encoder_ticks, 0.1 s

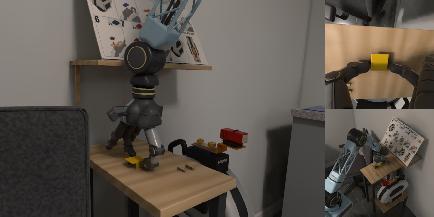R joints -5 45 2 101 -4 30 23, 751 73 812, 6 -1 -100, 97 -23 6, 48, tips 0 -37 158, 30 120 161, 0 35 160, -30 122 159. Torso joints 487. Base. Camera 307 559 1059, 60 -79 -15, -79 -61 3
1994,2565,2072,3195,1997,2395,2315,48,0,-37,158,30,120,161,0,35,160,-30,122,159,487,0,0,2048

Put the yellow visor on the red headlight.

1994,2565,2072,3195,1997,2394,2315,46,0,-36,158,30,125,157,0,33,160,-30,125,157,487,0,0,2048
